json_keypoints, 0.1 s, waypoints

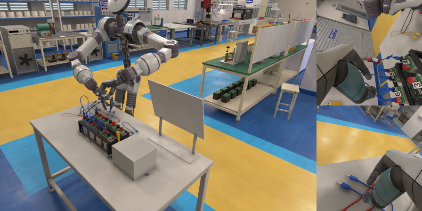R 477 303 66, -1 3 -100, -55 84 3, 9, tips 21 37 153, 23 79 155, 8 54 93. L 690 520 291, 65 -3 -76, -12 98 -13, 9, tips 22 -37 153, 24 -79 155, 9 -54 92. Base. Camera 1539 1654 920, -71 -55 -44, -62 78 3
{"right": {"points": [478.8, 300.1, 185.6, 485.2, 291.2, 65.2, 469.1, 315.8, 66.1], "thumb": [21.3, 37.0, 153.2], "index": [23.4, 79.3, 154.8], "middle": [8.3, 54.4, 92.6]}, "left": {"points": [612.2, 522.9, 382.7, 688.2, 534.1, 289.3, 691.5, 505.3, 293.2], "thumb": [22.0, -36.8, 152.9], "index": [23.6, -78.7, 154.6], "middle": [8.7, -54.2, 92.5]}, "base": [0.0, 0.0, 0.000]}

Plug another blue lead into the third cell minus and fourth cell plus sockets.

{"right": {"points": [465.0, 291.7, 178.2, 471.8, 282.9, 57.8, 455.9, 307.2, 58.6], "thumb": [21.4, 37.0, 153.2], "index": [22.9, 79.3, 154.9], "middle": [8.0, 54.5, 92.3]}, "left": {"points": [613.0, 521.4, 383.3, 688.1, 534.1, 289.5, 691.6, 505.5, 292.9], "thumb": [21.9, -37.2, 152.8], "index": [23.6, -78.9, 154.4], "middle": [8.7, -54.3, 92.6]}, "base": [-0.3, -0.3, -0.001]}
